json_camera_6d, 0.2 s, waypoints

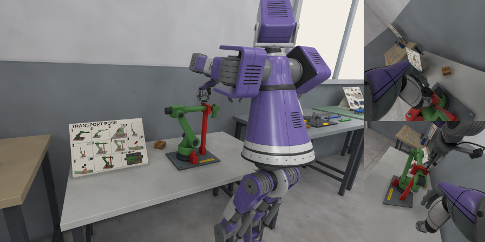R 377 -144 1315, 0 96 28, -100 0 -1, 41, tips 15 19 124, 24 75 125, 6 75 126, -10 40 66. L 147 -140 1264, -4 96 29, 99 0 12, 23, tips 15 -27 124, 24 -64 126, 6 -65 126, -10 -40 66. Base. Camera 614, 4 -96 -29
{"right": {"position": [0.377, -0.144, 1.315], "rotation": [0.014, 0.283, -0.959, -1.000, -0.001, -0.015], "gripper": 0.041, "thumb": [0.015, 0.019, 0.124], "index": [0.024, 0.075, 0.125], "middle": [0.006, 0.075, 0.126], "ring": [-0.010, 0.040, 0.066]}, "left": {"position": [0.147, -0.140, 1.264], "rotation": [-0.117, -0.291, 0.950, 0.992, 0.003, 0.123], "gripper": 0.023, "thumb": [0.015, -0.027, 0.124], "index": [0.024, -0.064, 0.126], "middle": [0.006, -0.065, 0.126], "ring": [-0.010, -0.040, 0.066]}, "base": [0.000, 0.000, 0.000]}

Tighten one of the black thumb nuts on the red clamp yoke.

{"right": {"position": [0.377, -0.145, 1.315], "rotation": [0.017, 0.284, -0.959, -1.000, -0.005, -0.019], "gripper": 0.041, "thumb": [0.015, 0.019, 0.124], "index": [0.024, 0.075, 0.125], "middle": [0.006, 0.075, 0.126], "ring": [-0.010, 0.041, 0.065]}, "left": {"position": [0.148, -0.139, 1.263], "rotation": [0.238, -0.271, 0.933, 0.970, 0.104, -0.218], "gripper": 0.006, "thumb": [0.016, -0.040, 0.121], "index": [0.023, -0.058, 0.124], "middle": [0.006, -0.060, 0.124], "ring": [-0.010, -0.040, 0.063]}, "base": [-0.001, 0.000, 0.000]}
